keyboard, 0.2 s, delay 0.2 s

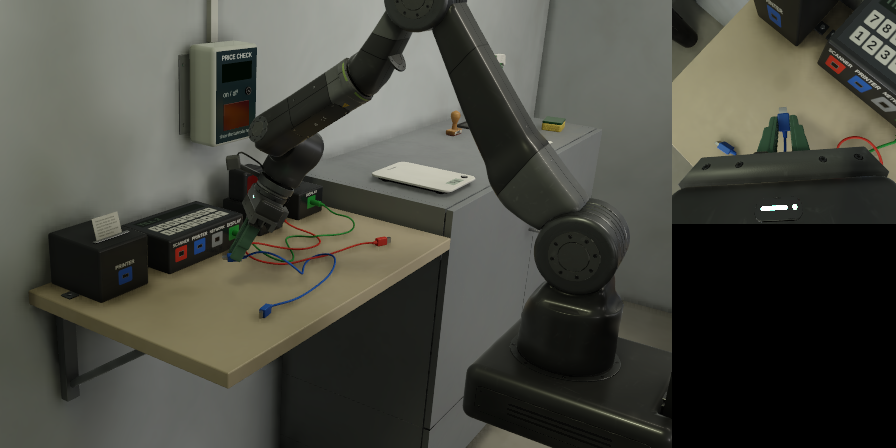R -152 543 1368, -46 88 -11, -23 0 97, 16. Camera 616, 2 33 94, 100 -5 0

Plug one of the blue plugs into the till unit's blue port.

> a5 f3 w15 e8 x9
